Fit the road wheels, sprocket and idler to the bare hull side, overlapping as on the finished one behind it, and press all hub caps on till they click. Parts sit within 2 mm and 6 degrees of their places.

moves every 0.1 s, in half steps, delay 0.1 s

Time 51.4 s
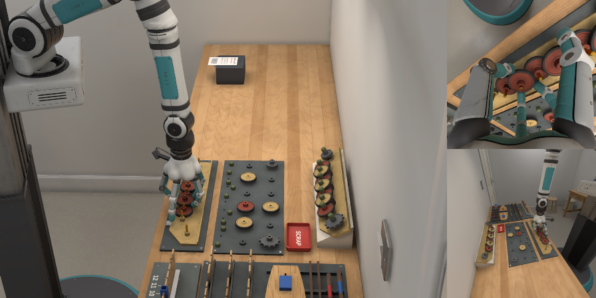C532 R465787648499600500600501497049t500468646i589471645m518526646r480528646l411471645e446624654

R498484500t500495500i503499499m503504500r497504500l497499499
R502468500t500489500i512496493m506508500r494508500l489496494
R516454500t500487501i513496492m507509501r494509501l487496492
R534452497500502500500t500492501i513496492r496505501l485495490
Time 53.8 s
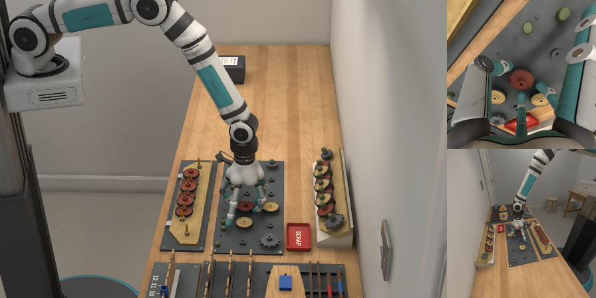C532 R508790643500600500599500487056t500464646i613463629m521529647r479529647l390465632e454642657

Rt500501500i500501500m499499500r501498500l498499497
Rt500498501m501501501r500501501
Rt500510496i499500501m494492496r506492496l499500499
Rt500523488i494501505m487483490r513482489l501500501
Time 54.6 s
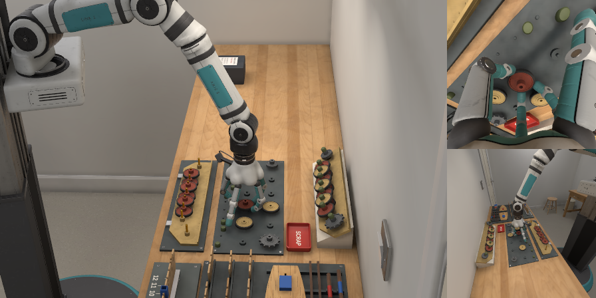C532 R508789643500600500599500487044t500470644i607465635m518524645r482525645l395466636e454641657

R458438487i494502504m483479487l506502504
R432460480500496500500i495502503
R415482474500494502500r517477485l505502503
R409494472500494502500i495502503l505501503
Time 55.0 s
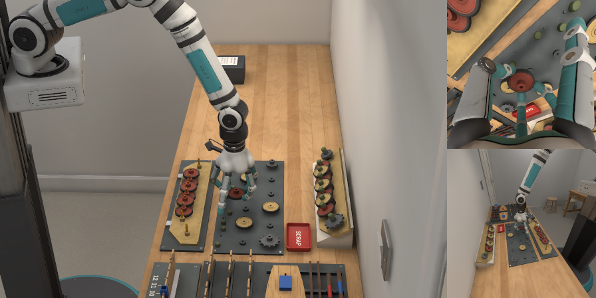C532 R502778642501600500599499488044t500470644i600467639m518524645r482525645l401468640e448628655

R407498472500494500500i494502504
R407498472500494500500i494502504l503501502
R409498474500494502500
R413500474500494502500i499500500m482480486
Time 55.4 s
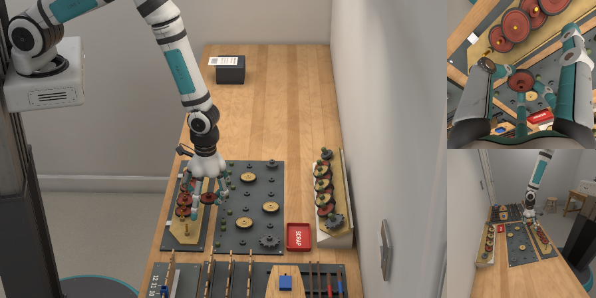C532 R480777635500600500600500493044t500470644i594470643m518524645r482525645l406469643e442621649

R427504478500494500500
R448512485
R470514493i498501501l500500499
R488508498
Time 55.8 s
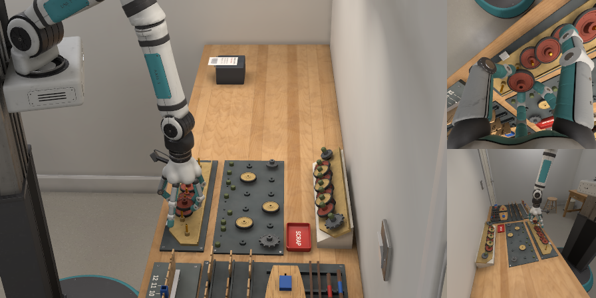C532 R465778630500600500600500497044t500470644i593470644m518524645r482525645l407470644e438618643

hold
Ri498501501r518477485l503501501
hold
R496500500
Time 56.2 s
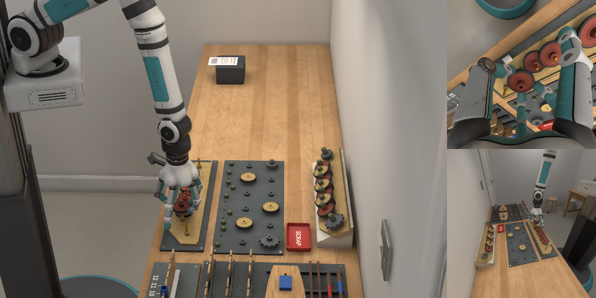C532 R464779630500600500600500497044t500470644i590471645m518524645r482525645l409470644e438619642

R496504500
R498506502
R500508502
R498510500
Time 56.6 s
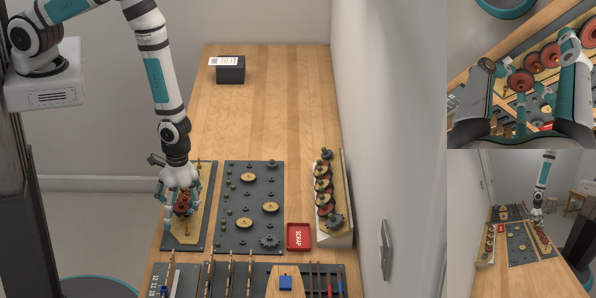C532 R463781630500600500600500497044t500470644i590471645m518524645r482525645l410471645e439620642

R498510500
R498510500
R498510500
R498508500
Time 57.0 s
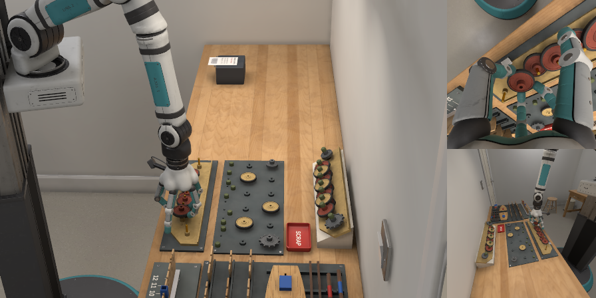C532 R463783630500600500600500497044t500470644i590471645m518524645r482525645l410471645e440622642

R498508500
R498510500
R498510500
R498506500
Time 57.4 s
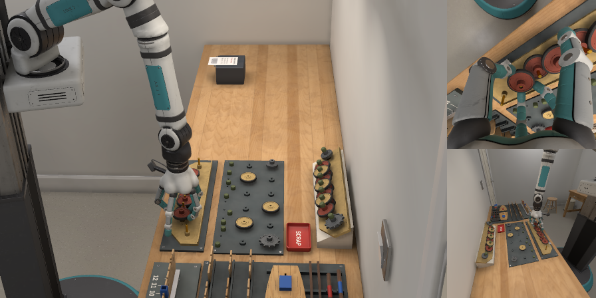C532 R463786630500600500600500497044t500470644i590471645m518524645r482525645l410471645e441624641

R498502500
hold
Rt500526486i499500500m482480486r519478485
Rt500525487m483481487r518479486
Rt500513495m491490495r509489495
R498500500t500500499i501500500m500499500r500499500
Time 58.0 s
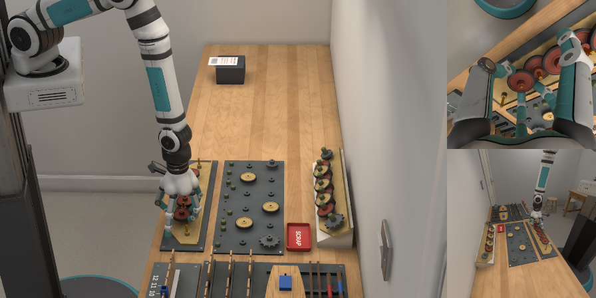C532 R463786630500600500600500497044t500470644i589471645m518524645r482525645l410471645e441625641

Rt500499500m500501500r499500500
Rm500501500r500501500
Rr500500499
Rt500500499m500501499r500501499
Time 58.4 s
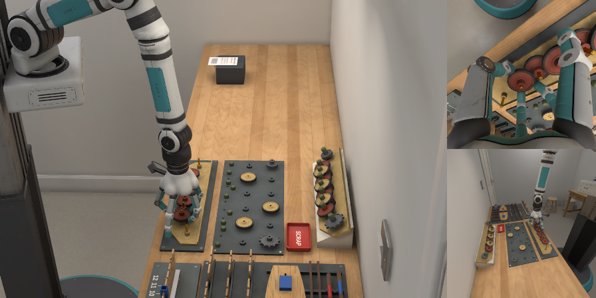C532 R463787630500600500600500497049t500468645i590471645m519526646r480526646l410471645e441625641

R498490502t500495500i503499498m503505500r497505500l497499499
R498474502t500487501i512496493m507510500r493510500l489496494
R508458502t500487502i516494490m507510501l487496492
R522450503t500492502i517494488m505506501r496506501l487496492
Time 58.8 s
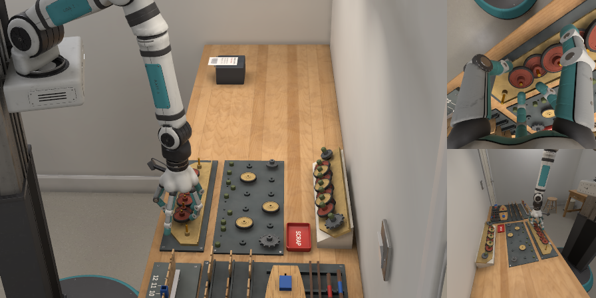C532 R463783630500600500600500497064t500460645i596469642m523532646r476533646l404469642e440623641

R548460509t500498501l488496491
R574480514500502500500i507498493l491497493
R592494520i505499496l493498494
R600498520500502500500i503499497
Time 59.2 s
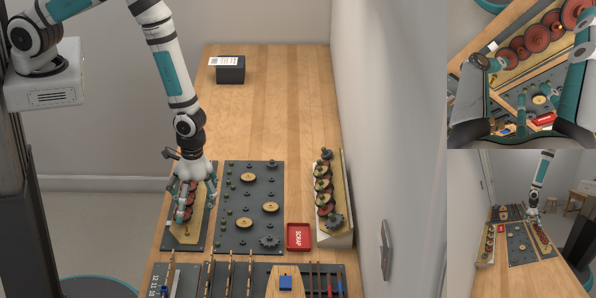C532 R476777632500600500600500496074t500455646i610464631m526536647r474537647l391464632e440619646

R604498520500502500500
R602498520
R603500522500502498500
R603500522500504498500i502499498
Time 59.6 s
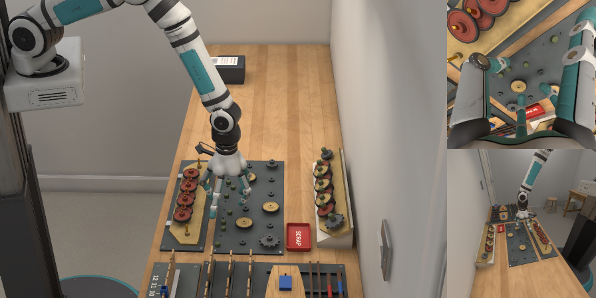C532 R499777637499600500600501495074t500455646i609465633m526536647r474537647l388464630e447626652

R600506520i502499498
R596516518502502498500
R578526514
R554532511500502498500i504499496
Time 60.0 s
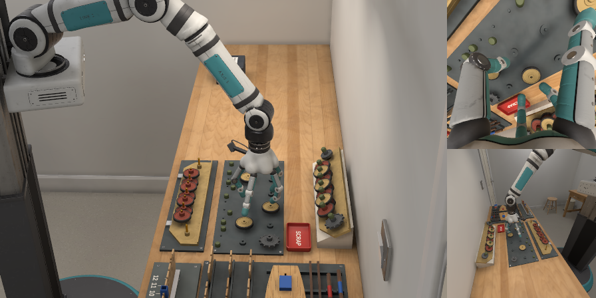C532 R521779641499600500600501493074t500455646i608465633m526536647r474537647l388464630e453639656

R526524505
R508510502i503499498
hold
Ri504499496
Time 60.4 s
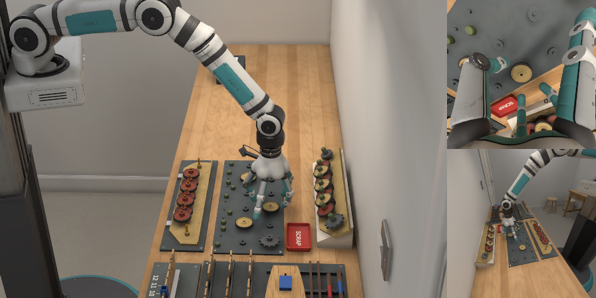C532 R526784642500600500600500492074t500455646i609465633m526536647r474537647l388464630e456649658

Rr500499500
R498510500t500504500m498497500r502496500
R498532500t500507500m496494500r504494500
R498538500t500510500m494492500r506492500
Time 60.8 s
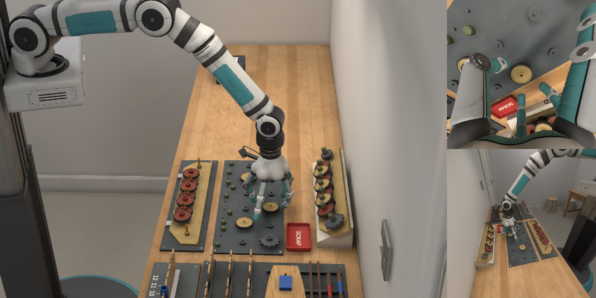C532 R526786642500600500600500492070t500457646i612464629m526535647r475535647l388464630e456649658

R500524500t500511500m493491500r507491500
R500508500t500504499m498497499r503496499
Rt500515494i496501503m492489495r509488495l504501503
Rt500499500i501500500m499498500r501499500l499500499
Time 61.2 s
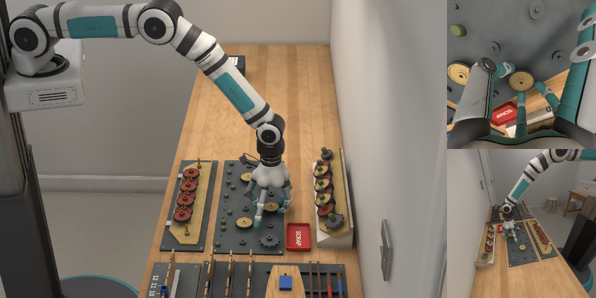C532 R526791642500600500600500492050t500467646i612464629m520527646r481527647l388464630e457655657

Rt500502500i501500500m498498500r502497499l499500499
Rt500513495i498501502m492490496r508488495l502500502
Rt500526486i494502505m486482489r514480488l506502505
R498490500t500528484i492502507m485480487r516479487
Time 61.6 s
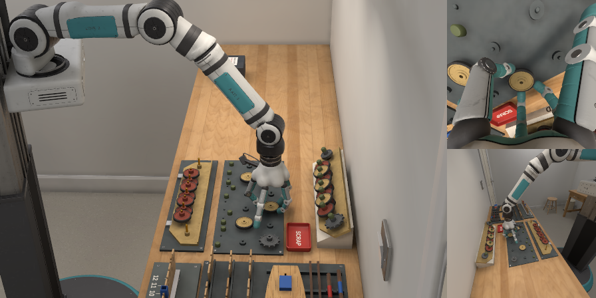C532 R526791642500600500600500492047t500468646i612464630m519525646r481525646l388464630e457655657

R498474500t500526486i495501504m486481489l506502505
R488452506t500524487i497501502m486482489r515480488l506502505
R470434517t500524488i497501502m486483490l506502504
R445440529l506502504
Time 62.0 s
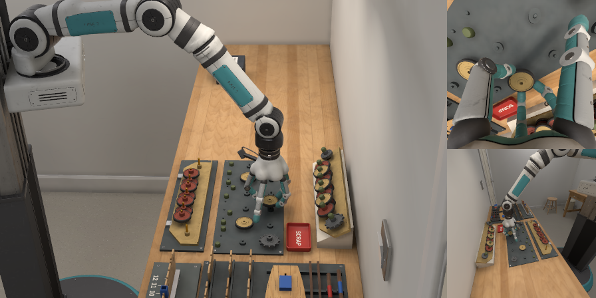C532 R525784643500600500600500492045t500470645i602467639m518524645r482525646l397467637e456649658

R423462542i496501503l507502504
R407484550500500502500i496501503l507502504
R403494552
R401498554t500523488i501500500m486484490r514481489l507502504
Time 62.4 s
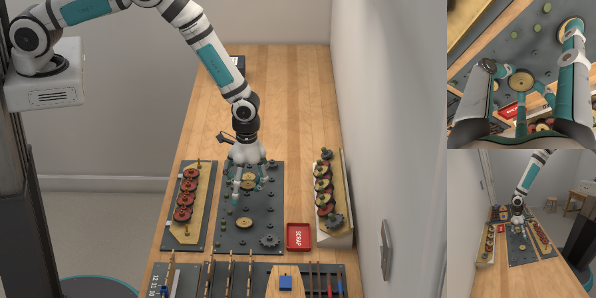C532 R508777652500600500600500492045t500470645i598468641m518524645r482525646l405469642e451632662

R401498552
R401498552
R403498552
R405498552
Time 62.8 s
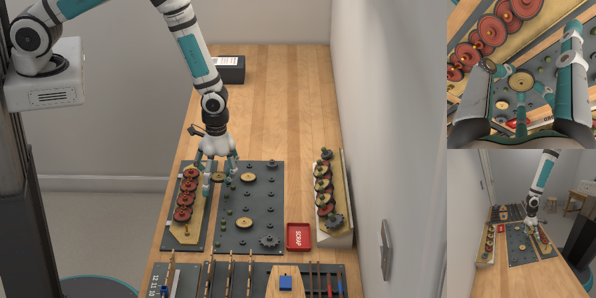C532 R487777664500600500600500492045t500470645i598468641m518524645r482525646l410471645e447621667

R407500550
R423506540t500522489
R449514525
R472514513
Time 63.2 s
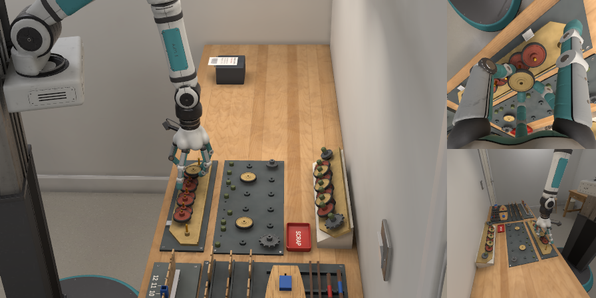C532 R469778673500600500600500492045t500470645i598468641m518524645r482525646l410471645e445616674

hold
R496500500m486485491
hold
hold
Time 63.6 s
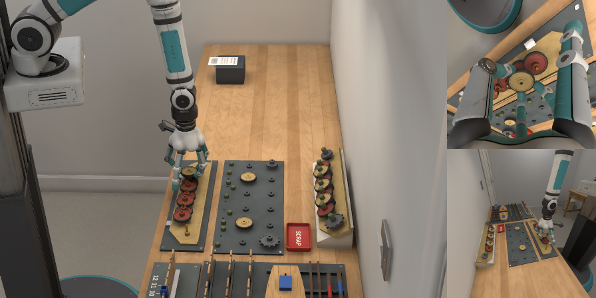C532 R467779675500600500600500492045t500470645i598468641m518524645r482525646l410471645e445617675

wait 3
R498502498
R498506498
R498510500
R498510500
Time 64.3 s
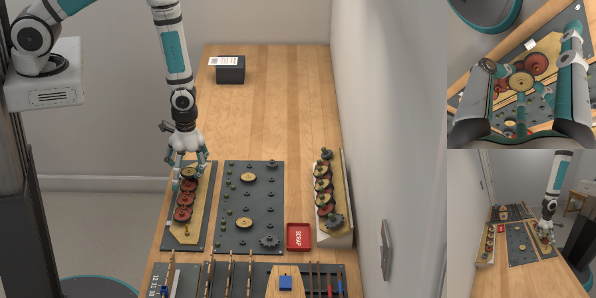C532 R467780675500600500600500492045t500470645i598468641m518525645r481525646l410471645e446618675

R498510500
R498510498
R498510498
R498508500
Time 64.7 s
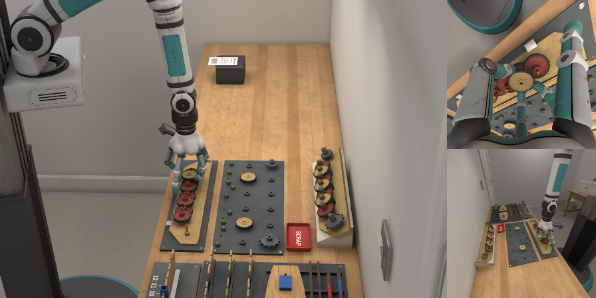C532 R467783675500600500600500492045t500470645i598468641m518525645r481525646l410471645e447620675

R498504500
hold
hold
Rt500519491m487487492r513484491
R498500498t500508497i501500500m495494497r506493497
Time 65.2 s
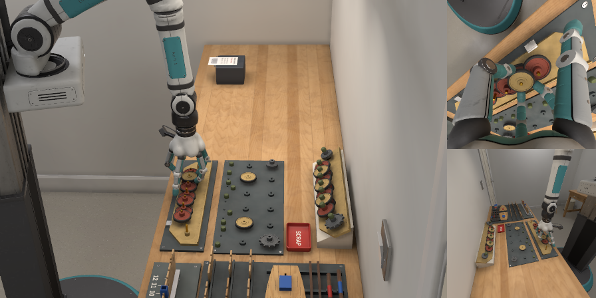C532 R467784675500600500600500492045t500470645i598468641m518525645r481525646l410471645e448621675

Rt500499500m500500501r500500501
Rm501500500r500501500
Rm500501500
R498498500t500500499i499500501m500501499r500500499
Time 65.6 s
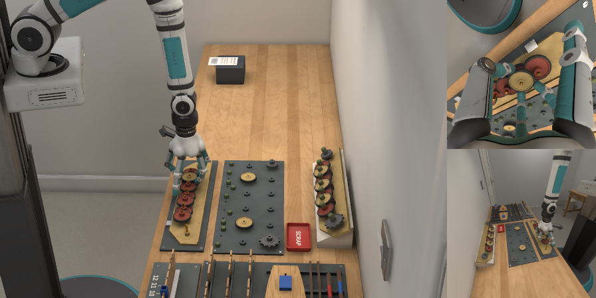C532 R467784675500600500600500492049t500468645i599468641m519526646r480527647l410471645e448622675

R498484500t500498499m501502499r499501499
R500468500t500493500i503499498m504505500r496505499l495498497
R508462500t500489501i508497494m506509500r493510499l487496492
R522466501i506498496m506508501r494508500l482494488
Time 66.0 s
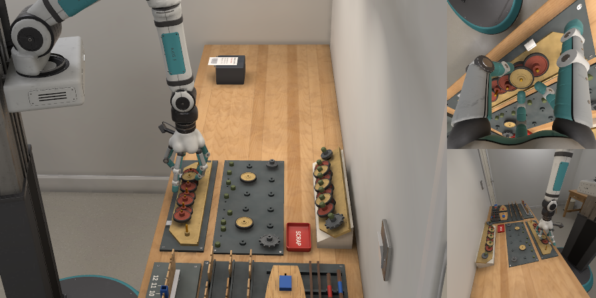C532 R467781675500600500600500492053t500465645i599468641m520528645r479528646l410471645e446619675

R548480507t500494501i509497492r496505501l485495490
R572492510i508497493r499502501l490497492
R584498512l493498494
R588498512i505498496
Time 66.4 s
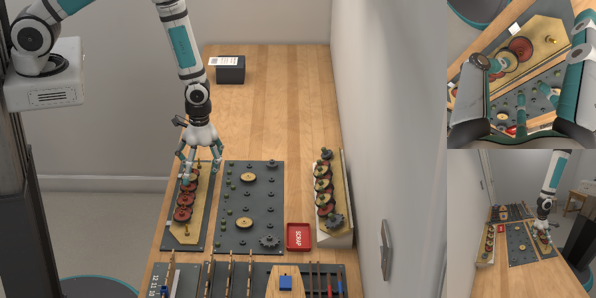C532 R479777677500600500600500492072t500456646i609464632m526536646r473536647l392465633e445617676

R590500512
R590500514i501500499
R588510512
R582520510
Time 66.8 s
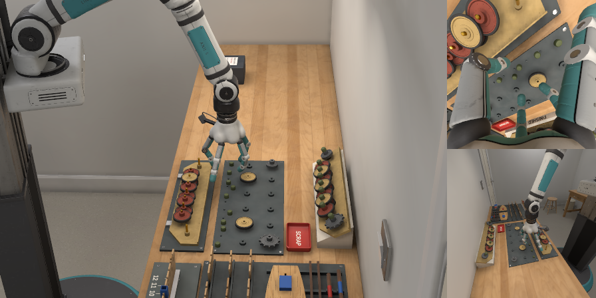C532 R499777680499600500600501492073t500456646i611464631m526536646r474536647l388464630e449624678

R560530509i502499498
R536530505
R516518502
R504504500i501500499
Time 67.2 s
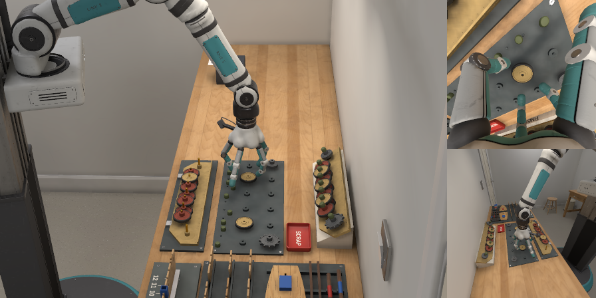C532 R511783681499600500600501492073t500456646i612463630m526536646r474536647l388464630e454635679

hold
hold
Ri502500498
R498502498t500501500i502499498m499499500r501499500
R498520498t500504500i502499498m497496500r503496500
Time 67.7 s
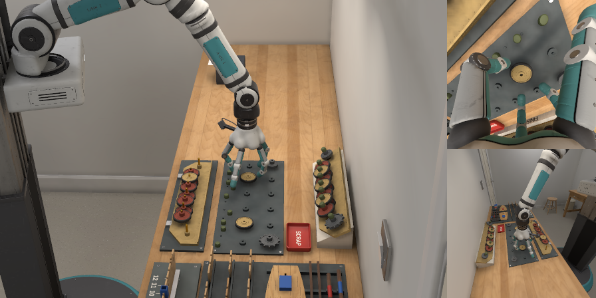C532 R511784682500600500600500492073t500456646i611464631m526536646r474536647l388464630e454636679

R498538500t500508500m495493500r505493500
R498534500t500510500m494492500r506491500
R500518498t500510500m494492500r507491500
R498506498t500507498i499500501m496494498r505494498l501500501
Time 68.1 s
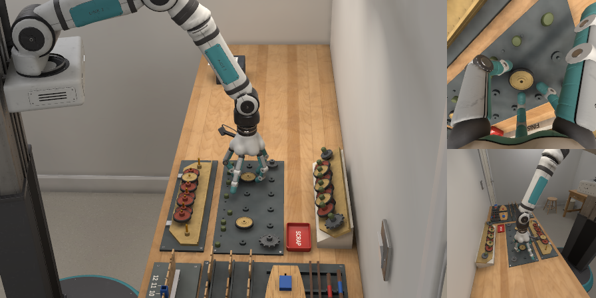C532 R511790682499600500600501492059t500463646i613463629m522530646r478531647l388464630e456641680

Rt500499500i500500499m500500501r500499500l499500499
Rt500504499m498497499r503496499l499500500
Rt500516494i498501502m492489495r509487494l504501503
Rt500527486i497501503m485480488r515479488l506502505
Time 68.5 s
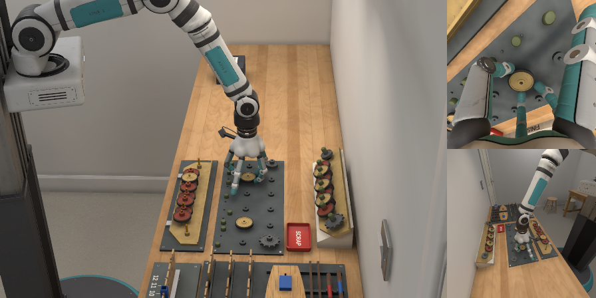C532 R511791681500600500600500492050t500467646i611464631m519527646r480527647l388464629e456642679

R498496500t500529483i495502504m484478486r517477485
R498482498t500525486i494502505m485481488r515479487l506502505
R496466496t500523488i494502505m486482490r515480488l506502505
R484444490i494502505m486483490l506502504
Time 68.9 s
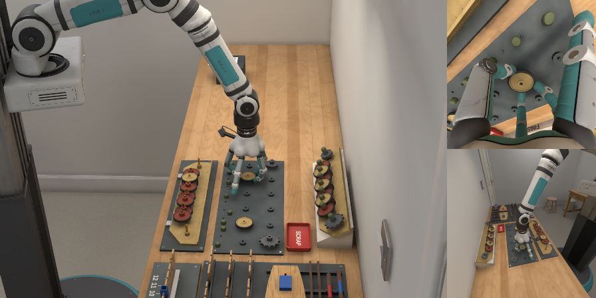C532 R511789682500600500600500492045t500471645i605466636m518524645r482526646l394465634e456641679

R468434483t500522489i496501503r514480489l506502504
R441448467500498500500m486484490l506502504
R421474456500496500500l507502504
R411490450t500521489m486484491r514481489l507502504
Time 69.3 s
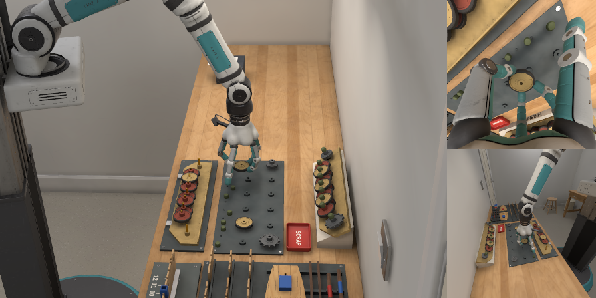C532 R504778678500600500600500493045t500470645i600467640m518524645r482526646l401468639e451628677

R409496450500498502500l507502504
R407498450500496502500l506502503
R407498450
R409498452500498500500
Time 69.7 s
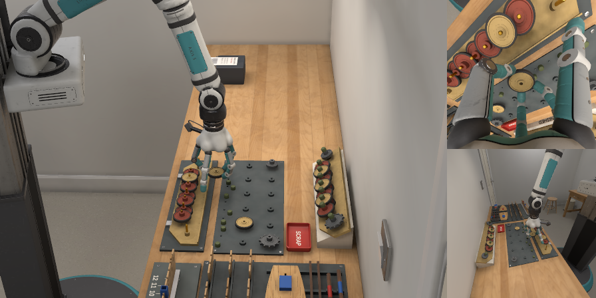C532 R485777667500600500600500495045t500470645i600467640m518524646r481526646l409470644e447620670

R417500456500498500500
R437510465t500521490m487485491
R459516477
R480512490
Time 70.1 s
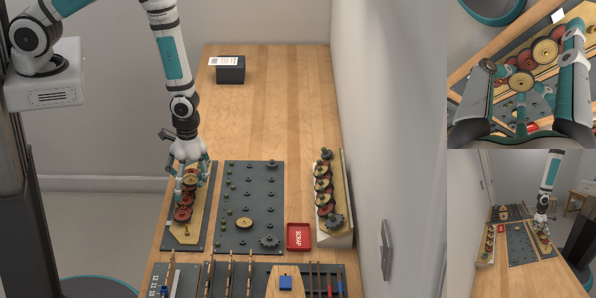C532 R469777659500600500600500497045t500470645i600467640m518524646r481526646l411471645e443616662

R494502498498498500500
Rt500520490m487486492r514482490
R498498500
Rm487487492r513483490
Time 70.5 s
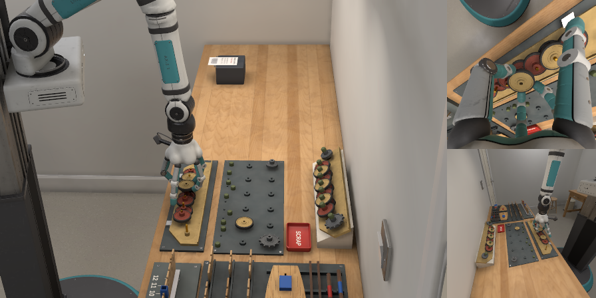C532 R466779657500600500600500497045t500470645i600467640m518524646r481526646l411471645e444617661

R498500498
R498504500
R498506500
R498508500
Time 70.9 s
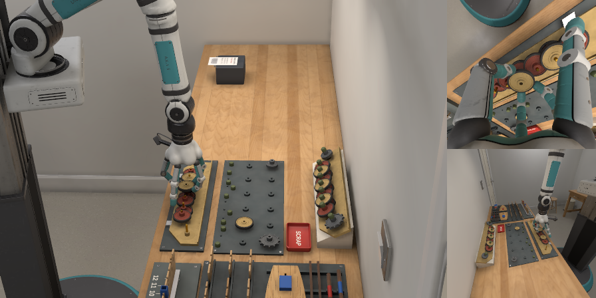C532 R465780657500600500600500497045t500470645i600467640m518525646r481526646l411471645e444618661

R498510500
R498512500
R498510500
R498508498
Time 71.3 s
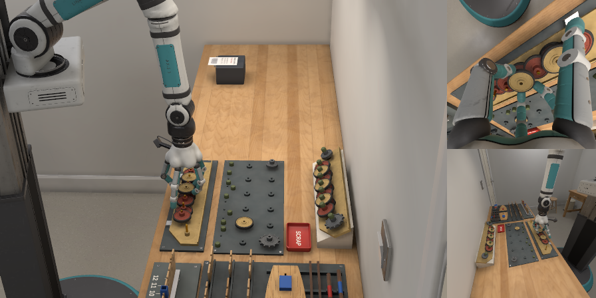C532 R465783657500600500600500497045t500470645i600467640m518525646r481526646l411471645e445620661

R498506498
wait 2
R498498500
Rt500517492m488489493r512485492
Rt500507497m495495498r505494497
R498500500t500499500m501500500r501500500
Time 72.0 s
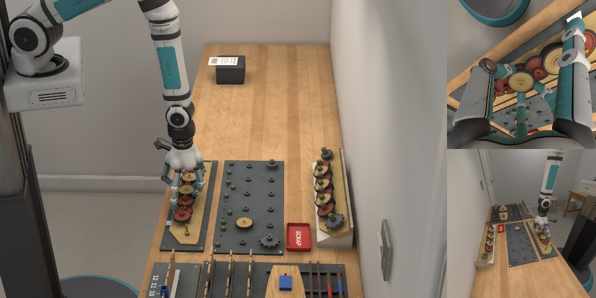C532 R465784657500600500600500497045t500470645i600467640m518525646r481526646l411471645e446621661

Rr500501500
Rm500501500
Rt500500499m500501500r499500500
Rt500498500m501502500r499501500
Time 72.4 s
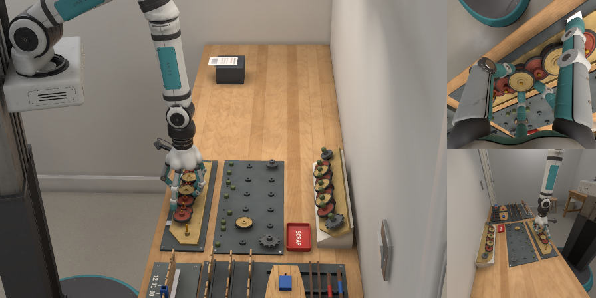C532 R465784657500600500600500497049t500468646i600467640m519526646r480527647l411471645e446621661

R498486498t500493500i503499498m504506499r496505499l494498497
R500472498t500488501i506498495m506509500r494508500l488496493
R508464492i508497493m506508500r495508500l487496492
R520466484i507498494l487496492
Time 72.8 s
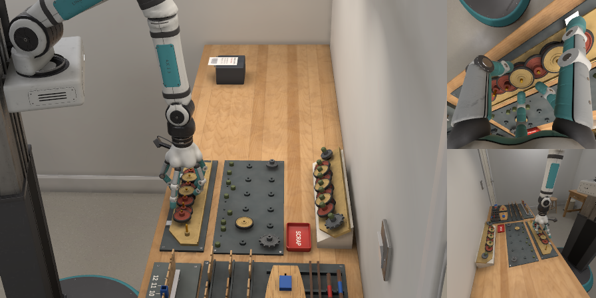C532 R465781657500600500600500497061t500462646i602467639m522531646r477531646l406469642e445619661

R541478465502498500500l490497493
R565490449i505499496r499501500l492497494
R577498438500498500500i505499496l493498494
R583500434500496500500
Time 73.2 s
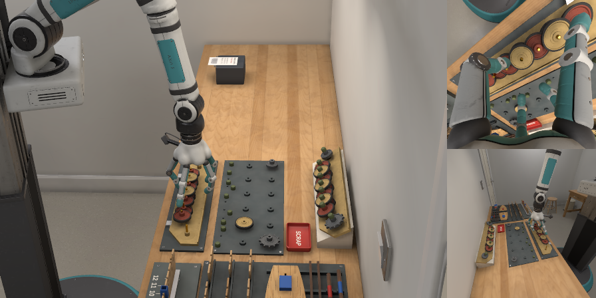C532 R472777651500600500600500498072t500456646i604466637m526536646r474536646l393465634e443617658

R582500432
R583498434498498500500i504499497
R579508436498496500500i504499497
R575520438i504499497
